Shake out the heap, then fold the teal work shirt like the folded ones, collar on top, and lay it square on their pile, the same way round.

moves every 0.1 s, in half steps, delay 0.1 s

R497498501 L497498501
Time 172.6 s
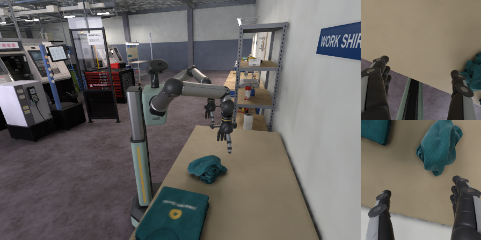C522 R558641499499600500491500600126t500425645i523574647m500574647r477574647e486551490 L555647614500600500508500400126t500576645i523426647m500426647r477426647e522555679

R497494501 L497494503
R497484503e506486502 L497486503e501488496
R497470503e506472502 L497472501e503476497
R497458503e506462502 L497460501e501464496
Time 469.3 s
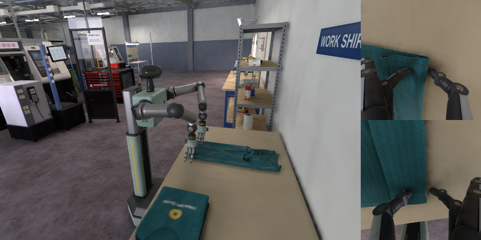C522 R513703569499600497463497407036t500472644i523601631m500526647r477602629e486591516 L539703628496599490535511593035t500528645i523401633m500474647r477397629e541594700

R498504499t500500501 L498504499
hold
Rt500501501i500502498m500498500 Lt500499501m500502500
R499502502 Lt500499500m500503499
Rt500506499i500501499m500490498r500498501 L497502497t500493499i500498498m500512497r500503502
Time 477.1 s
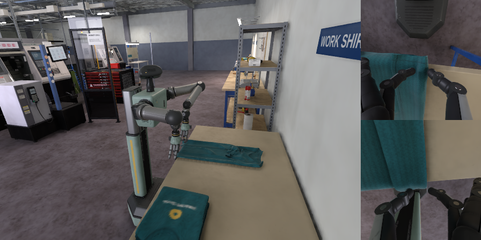C522 R482698576498600497470497405030t500475645i523602629m500523646r477599632e483604510 L503698636497599490531511594020t500521644i523400631m500483645r477400632e541593698

Re500504500
L499496504
hold
hold
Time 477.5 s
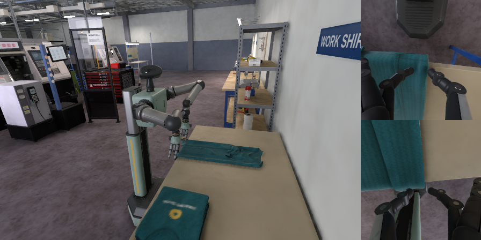C522 R482697575498600497469496405030t500475645i523602629m500523646r477602629e482607509 L503696636497599490531511594028t500524645i523398629m500478647r477397629e540591698

hold
R497498501
R500494500500502500500t500497500m500503500 L500494500500502500500t500502500m500498500
R509480497500508500500t500495500m500505500e494474498 L509482499500508500500t500505500m500495500
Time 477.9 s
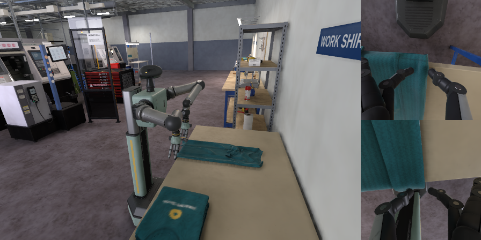C522 R482697575498600497469496405030t500475645i523602629m500523646r477602629e482607509 L503695636497599490531511594029t500524645i523398629m500477647r477397629e540591698

R519466491501516498500e489442496 L521468498503514499500m500495500
R531448489501524498500e482418496 L534454498503522499500
R538438485500528500500e476410497 L542444494503530499500
R543436484500530500500e471412497 L544442495503532497500
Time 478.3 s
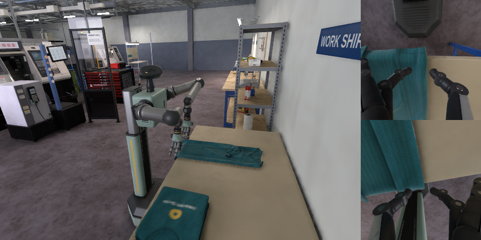C522 R487690573498600497458496409039t500471645i523602629m500527646r477602629e480596508 L508689635496600491541509591038t500529645i523398629m500473647r477397629e538586701

R543440482500532500500e470418503 L545444496503530497500
R543444482500532500500e471424505 L546446494503530499500
R543446484500530500500e476440509 L546452494503530499500
R543452484500530500500e480448510 L545458491503530497500
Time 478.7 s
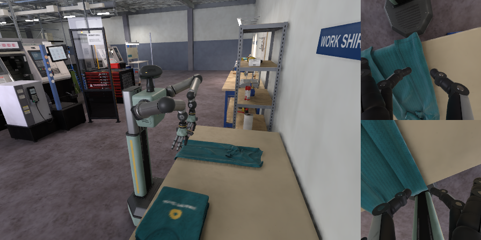C522 R497678570498600497438496422040t500470645i523602629m500528646r477602629e473578509 L518677634496600494562507578039t500529645i523398629m500472647r477397629e535577705

R545460483501532498500e484462510 L545462489503532497500
R545466483501532498500 L545468489503532497500
R545474485500530500500 L544476487503530499500
R545482485500530500500 L545482485503530499500
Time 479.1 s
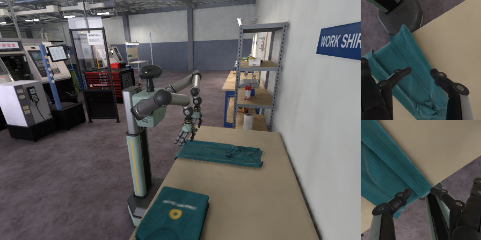C522 R507668566497600498421497439040t500470645i523602629m500528646r477602629e470569510 L529669632496600497579505561039t500529645i523398629m500472647r477397629e533572704

R545486485498532499500 L547486485501532498500
R547488485498532499500e515496513 L547488485501532498500
R547488485501530498500e511486518 L547490485501530498500
R547488485501530498500e512482523 L545490485498530499500
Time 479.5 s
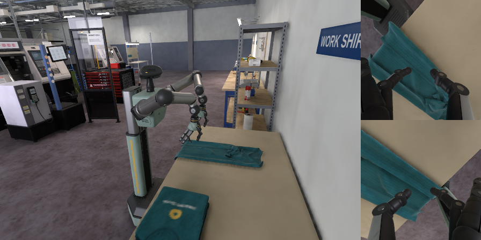C522 R518665562496600498409496460040t500470645i523602629m500528646r477602629e472569513 L540665629496600499591504541039t500529645i523398629m500472647r477397629e533570699

R547488484500532500500e518492523 L545490483498532499500
R549490486500530500500e520502517 L547492484501532498500
R549492486501530498500e522506517 L549492484501530498500
R547492485499532497500 L547492484500530500500
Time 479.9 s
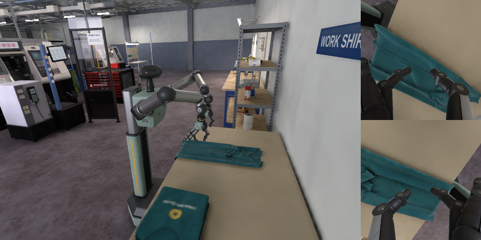C522 R529663559496600500402496482040t500470645i523602629m500528646r477602629e475567517 L550664625496600500598504517039t500529645i523398629m500472647r477397629e533568693

R547492485500532500500 L547492484500532500500
R549494486500530500500 L549494484499532497500
R549494484499530497500 L549494484499530497500e497494457
R550494487501532498500 L549496484500530500500
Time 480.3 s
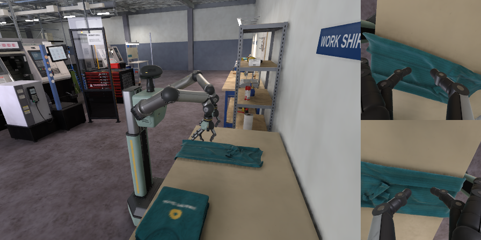C522 R540662556496600500400496506040t500470645i523602629m500528646r477602629e480568521 L562662621496600501600504493039t500529645i523398629m500472647r477397629e533567685

R545496489500530500500 L545496485500530500500
R537498491500522500500 L535498488501524498500
R523498495501514498500 L523498493499514497500
R509496499499508497500 L509498497498506499500
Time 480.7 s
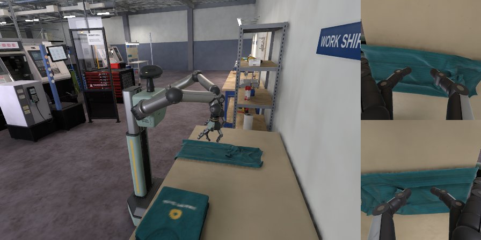C522 R551662553496600501404496527040t500470645i523602629m500528646r477602629e485570526 L572662618496600502596504472039t500529645i523398629m500472647r477397629e532567676

hold
hold
hold
hold
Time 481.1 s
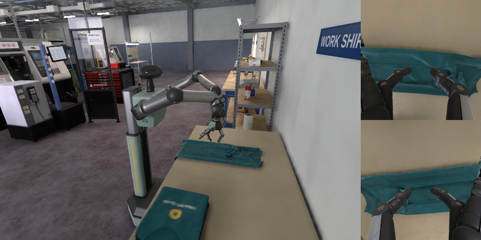C522 R552661553497600501405497531040t500470645i523602629m500528646r477602629e486571526 L574662618496600501595504470039t500529645i523398629m500472647r477397629e532567675

hold
L499500502
L499500504
hold
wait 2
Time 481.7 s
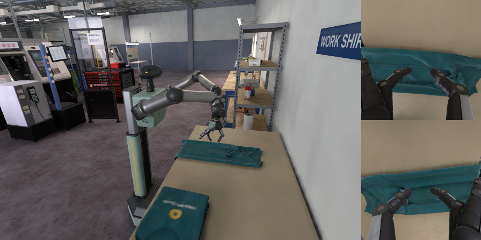C522 R552661553497600501405497531040t500470645i523602629m500528646r477602629e486571526 L574662618496600501595504470039t500529645i523398629m500472647r477397629e532567675

B503500500
B509499499
B517498499
R503502499 B526498499
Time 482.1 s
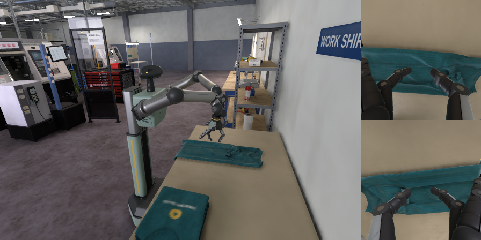C522 R554661552498600501405498531040t500470645i523602629m500528646r477602629e487571525 L576662617497600501595503470039t500529645i523398629m500472647r477397629e534567674

B533498499
B538497498
B543497498
B547497498
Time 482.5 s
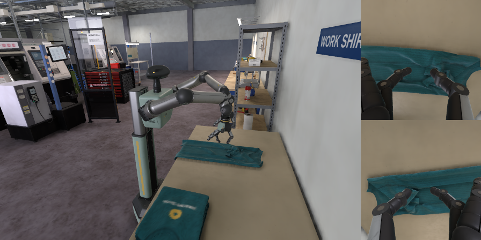C522 R569662545497600501405497531040t500470645i523602629m500528646r477602629e500571521 L590662610496600501595504469039t500529645i523398629m500472647r477397629e547567669

B549496498
B549496498
B549496498
B548497498
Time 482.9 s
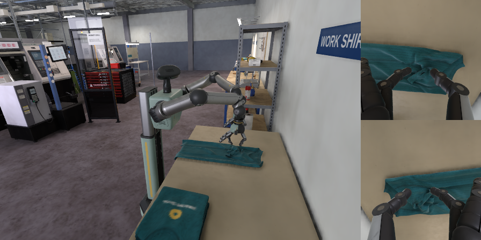C522 R591662535497600501405497532040t500470645i523602629m500528646r477602629e524571510 L613662600496600501595504469039t500529645i523398629m500472647r477397629e572567658

R497498501 B543497498
B538497498
B533497499
B527498499
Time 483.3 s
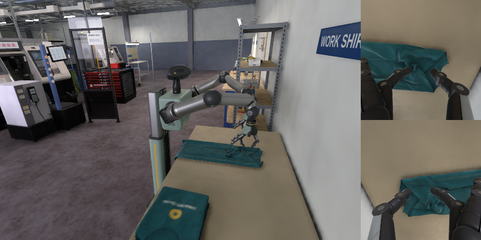C522 R605662529497600501405497532040t500470645i523602629m500528646r477602629e536571504 L628662594496600501595504468039t500529645i523398629m500472647r477397629e585567653

B519499499
B511499500
hold
hold
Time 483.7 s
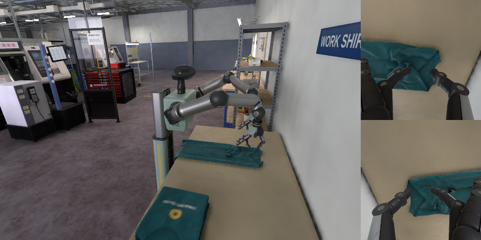C522 R612662526497600501405497533040t500470645i523602629m500528646r477602629e544571501 L635662591496600501595504468039t500529645i523398629m500472647r477397629e593567650

hold
hold
hold
hold
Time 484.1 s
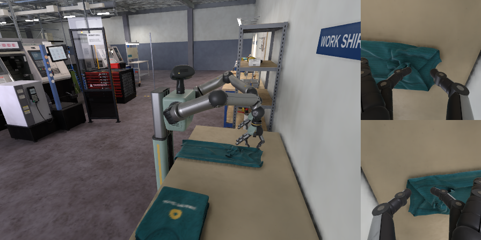C522 R611662526497600501405497533040t500470645i523602629m500528646r477602629e544571501 L634662591497600501595504468039t500529645i523398629m500472647r477397629e593567649

hold
hold
R505512506500500500500 L504512499500500500500
R518530510 L514530496
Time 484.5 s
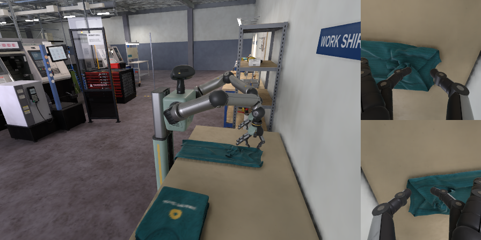C522 R611662526497600501406497533040t500470645i523602629m500528646r477602629e544571501 L634662591497600501595504468039t500529645i523398629m500472647r477397629e593567649

R531550516501498503500 L523548493501500503500
R538560518501498504500 L530560491e520560464
R540564521 L531564489499498502500e520568462
R537564522501500503500 L530564491499498504500
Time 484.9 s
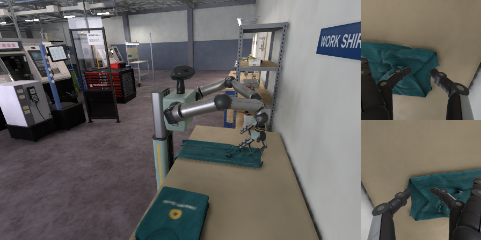C522 R619674529495600501405494532040t500470645i523602629m500528646r477602629e552577507 L640674589495600502595506468039t500529645i523398629m500472647r477397629e596575644

R535562522501498503500 L528562490501500503500
R536562520501498503500 L528560490502500501500e504572449
R531550516 L522548490
R521536513 L516536497499498502500
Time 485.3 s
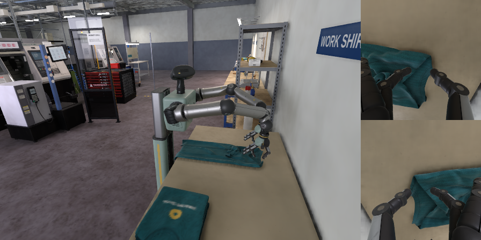C522 R627688534492600503405491531040t500470645i523602629m500528646r477602629e561589518 L647688587492600503595508469039t500529645i523398629m500472647r477397629e598589634

R508516509 L505516497
L498502499
hold
R496498499500500500500
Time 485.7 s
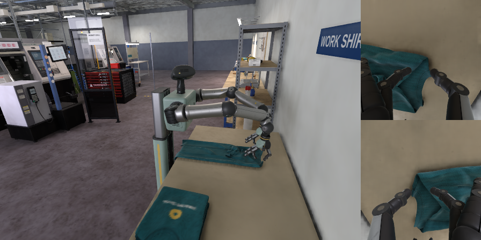C522 R629691535492600503405492531040t500470645i523602629m500528646r477602629e563593523 L649691586491600502595509469039t500529645i523398629m500472647r477397629e598595631

hold
hold
hold
L495498503
hold
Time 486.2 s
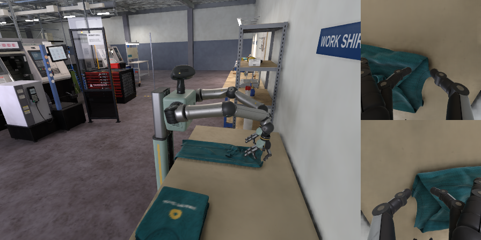C522 R629691535492600503405491531040t500470645i523602629m500528646r477602629e563593523 L649691586492600502595509469039t500529645i523398629m500472647r477397629e598595631

R496498501
hold
hold
R496508501 L497510501
R497520501 L497522501
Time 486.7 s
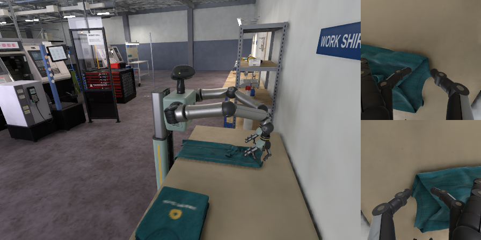C522 R629691535492600503405491531040t500470645i523602629m500528646r477602629e563593523 L649691586492600502595509469039t500529645i523398629m500472647r477397629e598594631

R497534501 L498534499
R499542502 L499540497e498546480
R500536500 L498536499e495544482
R498524499 L497524501501502498500e497532484
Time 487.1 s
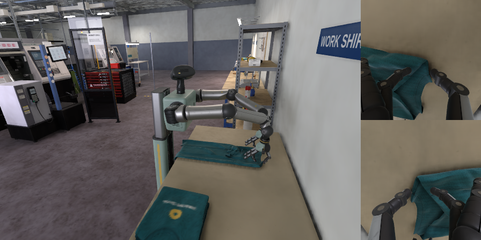C522 R629699535492600503405491531040t500470645i523602629m500528646r477602629e565599524 L649699585491600502595509469039t500529645i523398629m500472647r477397629e598602628

R496512501 L496510501e497518489
Le497512491
hold
hold
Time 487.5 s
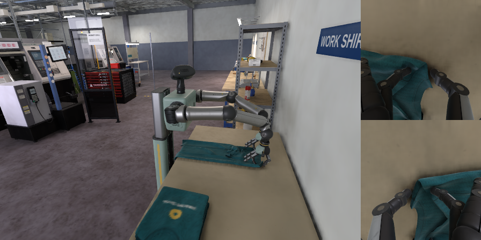C522 R629702535492600503405491531040t500470645i523602629m500528646r477602629e565601524 L649702585492600503595508469039t500529645i523398629m500472647r477397629e598604628

L497500503
hold
hold
L494498505
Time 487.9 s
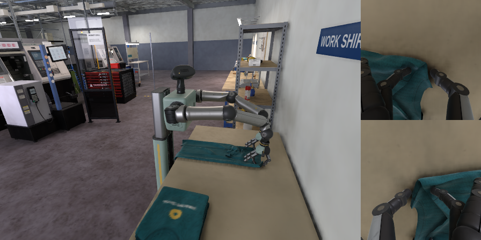C522 R630702535492600503405491531040t500470645i523602629m500528646r477602629e565600524 L649702585492600503595508469039t500529645i523398629m500472647r477397629e598604628

hold
hold
hold
hold
R496502501 L496502501
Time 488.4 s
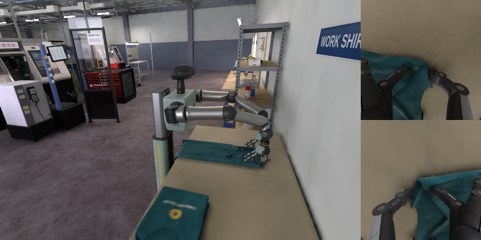C522 R630702535492600503405491531040t500470645i523602629m500528646r477602629e565600524 L649702586492600503595508469039t500529645i523398629m500472647r477397629e598604629

R496504501 L495504503
R496504501 L495504503
R496504501 L497504503
R496504501 L495504503
